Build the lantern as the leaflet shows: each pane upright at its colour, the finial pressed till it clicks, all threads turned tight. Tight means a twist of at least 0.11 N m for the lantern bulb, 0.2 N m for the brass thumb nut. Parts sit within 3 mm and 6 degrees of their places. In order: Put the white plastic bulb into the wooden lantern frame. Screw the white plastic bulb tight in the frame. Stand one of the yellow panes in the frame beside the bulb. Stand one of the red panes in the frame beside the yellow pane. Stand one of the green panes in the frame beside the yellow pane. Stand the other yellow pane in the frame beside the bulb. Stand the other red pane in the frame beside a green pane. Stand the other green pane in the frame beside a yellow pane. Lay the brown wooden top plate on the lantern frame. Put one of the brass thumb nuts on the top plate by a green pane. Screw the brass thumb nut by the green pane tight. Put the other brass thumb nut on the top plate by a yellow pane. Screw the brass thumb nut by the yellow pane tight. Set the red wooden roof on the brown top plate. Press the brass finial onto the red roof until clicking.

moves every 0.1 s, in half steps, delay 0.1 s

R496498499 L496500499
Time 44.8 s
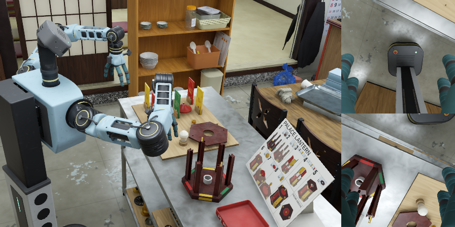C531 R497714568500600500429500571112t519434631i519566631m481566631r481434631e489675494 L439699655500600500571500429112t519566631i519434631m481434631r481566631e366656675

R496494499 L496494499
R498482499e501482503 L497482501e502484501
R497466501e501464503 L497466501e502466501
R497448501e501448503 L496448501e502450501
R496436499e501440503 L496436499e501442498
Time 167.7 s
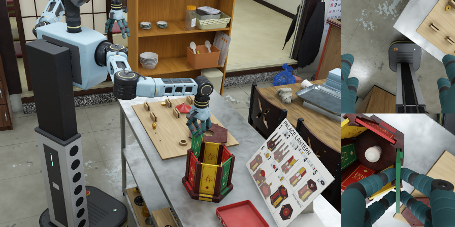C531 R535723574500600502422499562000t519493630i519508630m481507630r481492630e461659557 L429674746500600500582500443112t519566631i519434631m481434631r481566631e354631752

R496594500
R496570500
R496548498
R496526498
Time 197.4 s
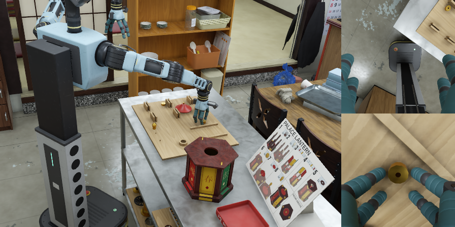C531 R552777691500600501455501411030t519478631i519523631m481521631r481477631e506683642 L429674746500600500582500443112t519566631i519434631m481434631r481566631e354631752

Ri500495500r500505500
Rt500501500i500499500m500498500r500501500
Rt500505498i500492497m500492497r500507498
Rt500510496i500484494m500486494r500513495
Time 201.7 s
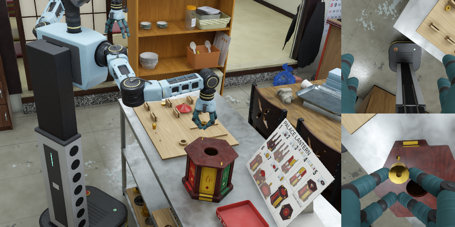C531 R541714579500600501598501480020t519483631i519519631m481506627r481491628e467667559 L429674746500600500582500443112t519566631i519434631m481434631r481566631e354631753

hold
Ri500487496m500499500r500501500
R496508500
R496524500t500509497i500485495m500498499r500503499
R498542498498500498500m500497499
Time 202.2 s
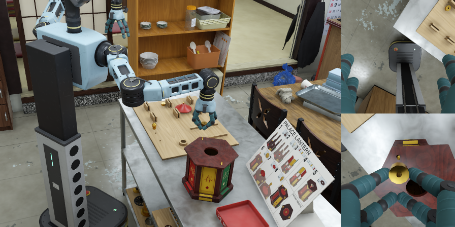C531 R541715579500600501598500480020t519483631i519519631m481506628r481491628e467667559 L429674746500600500582500443112t519566631i519434631m481434631r481566631e354631753

R498558498t500508498m500498499r500502499
R498560498i500486496e500516502
R496552498
R496540498t500507498i500488496m500501500r500499500
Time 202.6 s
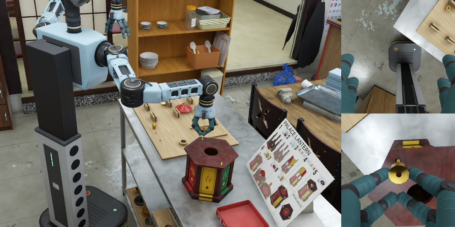C531 R541723579500600499598500480020t519483631i519519631m481506628r481492628e467668559 L429674746500600500582500443112t519566631i519434631m481434631r481566631e354631753

R496528498t500506498i500490497m500502501r500498501
R496522500t500504499i500492498m500504502r500496502
R496520500i500493498m500504502r500496502
R498514500t500504499
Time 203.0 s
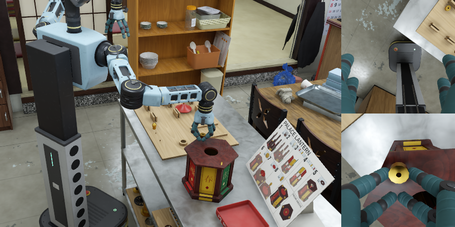C531 R541730578500600500598500480021t519483631i519519631m481507628r481490628e466669559 L429674746500600500582500443112t519566631i519434631m481434631r481566631e354631753

R498508498t500503499i500494498m500503501r500497501
Ri500495498m500503501r500497501
hold
Rt500505499i500492498m500499500r500500499
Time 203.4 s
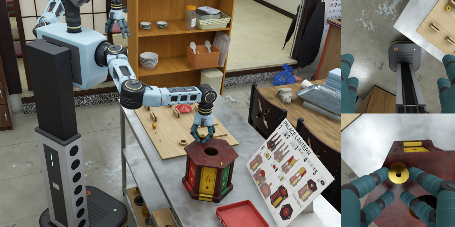C531 R541731579500600500598500480021t519482631i519520631m481512630r481486630e467670559 L429674747500600500582500443112t519566631i519434631m481434631r481566631e354631753

Rt500507498i500489497m500495498r500505498
R496500500500506500500t500508497i500486495m500493497r500507497
R492500500500532500500
R488500503500566500500t500507498i500488496m500498499r500502499e492506498
R482500507500602500500i500489496e490512499
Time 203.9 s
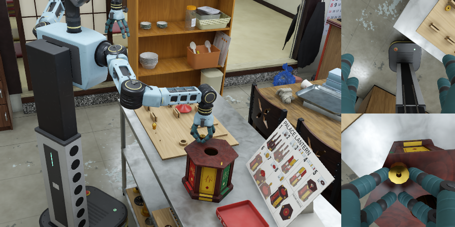C531 R540732579500600500597500475020t519483631i519519631m481506628r481491628e466670559 L429674746500600500582500443112t519566631i519434631m481434631r481566631e354631753

R481500513500630500500t500508498i500488496m500499500r500501500e488516499
R483500517500644500500e492518500
R487500519500652500500t500507498e496518502
R491500523500654500500i500489497m500501500r500499500e500518504
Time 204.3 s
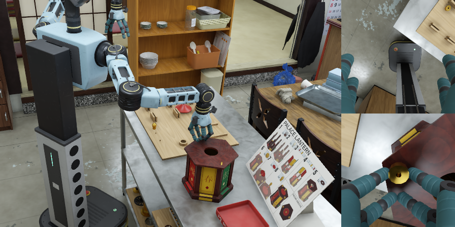C531 R538732581500600500561500421020t519483631i519519631m481506628r481491628e465672559 L429674746500600500582500443112t519566631i519434631m481434631r481566631e354631753

R495500522500654500500t500506498i500491497m500502500e504518506
R501500522500654500500i500492498m500503501r500497501e510518507
R507500522500654500500t500505499e515518509
R511500519502654500500t500508498i500489497m500499500r500501500e515518509
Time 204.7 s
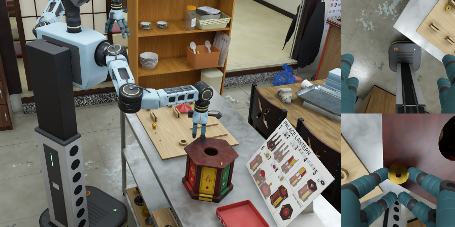C531 R537732584500600499478499402021t519482631i519519631m481507628r481490628e465675560 L429674746500600500582500443112t519566631i519434631m481434631r481566631e354631753

R515500515500654500500t500509497i500487495m500496498r500504498e519518511
R519500511500654500500e521518513
R520500505500654500500t500507498i500489497m500499500r500501500e521516513
R522500501500654500500i500490497m500501501r500499501e517518513
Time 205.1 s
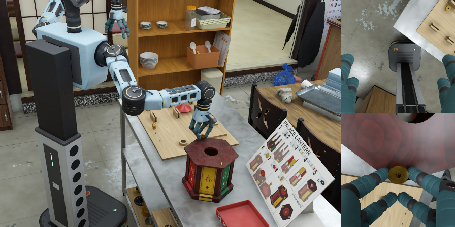C531 R540732588499600500411499455020t518482631i519519631m481506628r481491628e468678562 L429674747500600500582500443112t519566631i519434631m481434631r481566631e354631752

R522500495500654500500e521518515
R519500489500654500500e517518513
R517500485500654498500t501506498i500491497m500501500r500499500e513516511
R513500481500654498500t501505499m500502501r500498501e509520512
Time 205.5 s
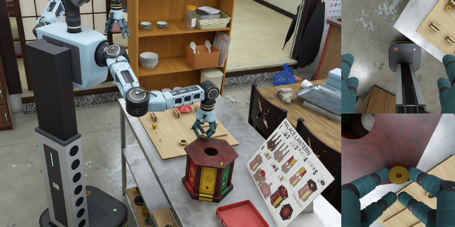C531 R544732587499600500409499541020t518483631i519519631m481507628r481490628e471681564 L429674747500600500582500443112t519566631i519434631m481434631r481566631e354631753

R509500477500654498500t501504499i500492498m500503501r500497501
R505500476500654500500t500504499e502502502
R499500474500654500500i500493498e498502500
R495500474500654500500r500498500e494494494
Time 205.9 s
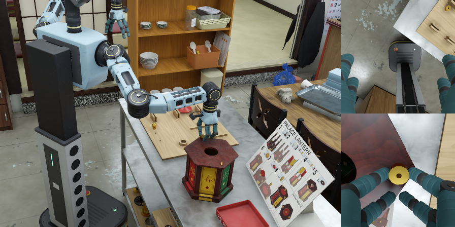C531 R546732584500600500474500597021t519483631i519520631m481509629r481488629e472683565 L429674746500600500582500443112t519566631i519434631m481434631r481566631e354631753

R489500477500650498500i500492498r500499500e488496493
R487500479500636498500r500501500e486502495
R485500485500616498500t500505498i499489497m500498499r500502499e486512499
R489500489500576500500t500506498i499488496m500497499r500503499e492510500
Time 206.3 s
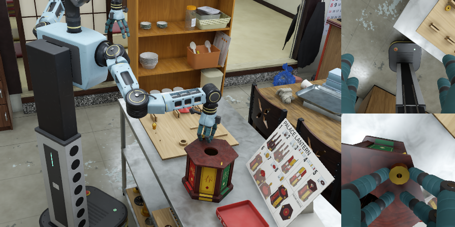C531 R545732580500600500556500583021t518483631i519520631m481510629r481487629e471683564 L429674746500600500582500443112t519566631i519434631m481434631r481566631e354631753

R494500494500540500500i499489497
Ri499488496r500503499
Ri499488496m500498499
Rm500499500r500501500
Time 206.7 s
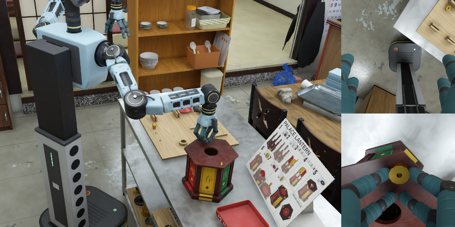C531 R544732579500600500581500559021t518483631i519520631m481507629r481490628e470684564 L429674747500600500582500443112t519566631i519434631m481434631r481566631e354631753

Ri499489497m500501500
Rt500503499i500495498m500501500
Rt500501500i500501500
Rt500498500i500502500m500502500r500498500
R498500498500498500500t500496500i500504500m500504500r500495500
R500498502500482500500t500493500i500506500m500511501r500491501
R502498506500452500500t500495500m500512502r500490502
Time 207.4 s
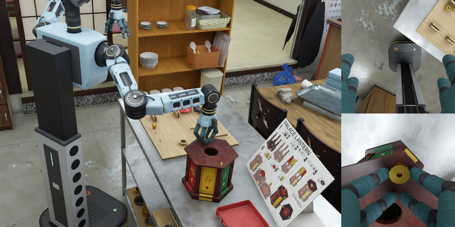C531 R544732579500600500581500559025t518481631i519522631m481509628r481489628e470684564 L429674746500600500582500443112t519566631i519434631m481434631r481566631e354631753

R507496512500416500500i500501500m500511502r500491502e510484499
R507498514500386500500i500498500m500507502e512482499
R507498518500368500500i500497500r500496501e512482499
R503498522500358500500m500503501e510480497
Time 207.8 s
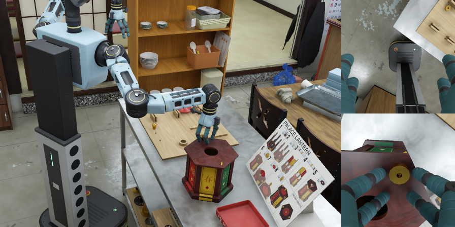C531 R546732581500600500551500586033t518476631i519526631m481520630r481479630e471682564 L429674746500600500582500443112t519566631i519434631m481434631r481566631e354631753

R499498522500354500500e508482498
R495498524502354500500e504480496
R489498523500352500500e502484496
R485498521500352500500e498484494
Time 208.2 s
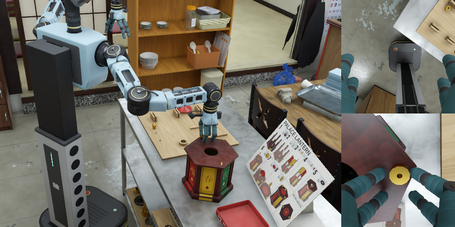C531 R546732584500600500472500596031t518476631i519524631m481523631r481477631e472678564 L429674746500600500582500443112t519566631i519434631m481434631r481566631e354631753

R481498517500352500500e492486492
R479498513500354500500e492486492
R476498507500354500500e485488491
R474498503500354500500e485488491
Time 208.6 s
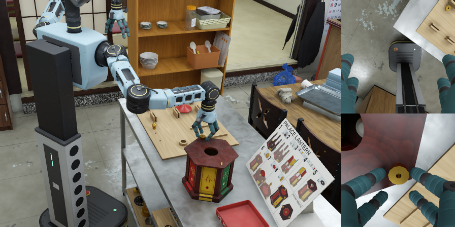C531 R544732587500600500409500542031t518476631i519524631m481523631r481477631e472676563 L429674746500600500582500443112t519566631i519434631m481434631r481566631e354631753

R474498499500352500500e481486489
R474498493500352500500e481484489
R475498489500352500500e479486489
R479498485500354500500e481488491
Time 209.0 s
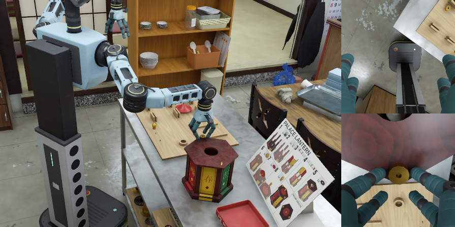C531 R540732588500600500409500460031t518476631i519523631m481523631r481477631e469674561 L429674746500600500582500443112t519566631i519434631m481434631r481566631e354631753

R483498481500354500500e486488493
R487498479500354500500e486488493
R493498476500352500500e492486494
R497498476500352500500e496486496
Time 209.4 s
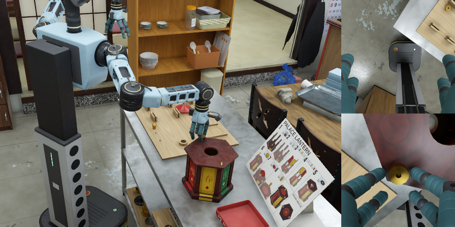C531 R538732585500600500469500405031t518476631i519523631m481523631r481477631e466671559 L429674746500600500582500443112t519566631i519434631m481434631r481566631e354631753

R501498476500352500500e500486498
R505498478500352500500e504488500
R511498481500352500500e510488501
R515498483500352500500e514490503
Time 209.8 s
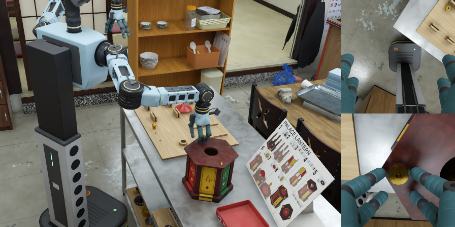C531 R538732581500600500552500414031t518476631i519523631m481523631r481477631e465669559 L429674746500600500582500443112t519566631i519434631m481434631r481566631e354631753

R517498489500362500500e518490505
R516498491500378498500e512492503
R510498495500408498500t500505500i500495500m500495500r500504500e512494503
R504498498500446498500e506498502
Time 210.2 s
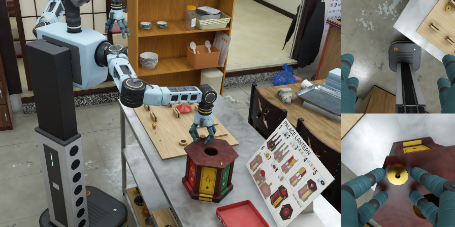C531 R541732579500600500597500477031t518476631i519523631m481523631r481477631e467668559 L429674746500600500582500443112t519566631i519434631m481434631r481566631e354631753

Rt500505500i500495500m500495500r500504500
Rt500504500i500495500m500496500r500504500
Rt500504499i500493498m500494498r500505499
Rt500509497i500486495m500487495r500512496
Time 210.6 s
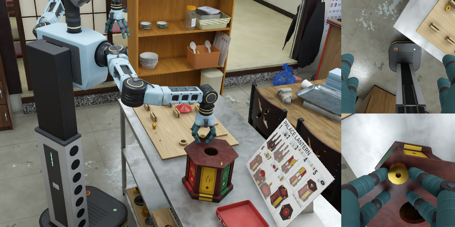C531 R542732579500600500600500501023t518481631i519520631m481518631r481481631e468667559 L429674746500600500582500443112t519566631i519434631m481434631r481566631e354631753

R494498500500518500500t500513494i500480491m500482492r500517492
R490498501500548500500t500512495m500486494r500514494
R484498503500584500500t500514495i500479492m500490496r500510496e494504498
R480496507500614500500e486512497
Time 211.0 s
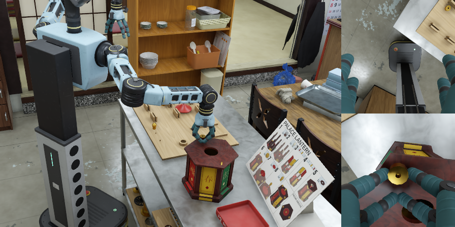C531 R541732579500600500600500491020t518482631i519518631m481505626r481493626e468667559 L429674746500600500582500443112t519566631i519434631m481434631r481566631e354631753

R479496511500634500500e486512497
R481496515500644500500e490514499
R483498519500648500500e496510500
R487498523502650500500t500512495i500480492m500494497r500506497e496510500
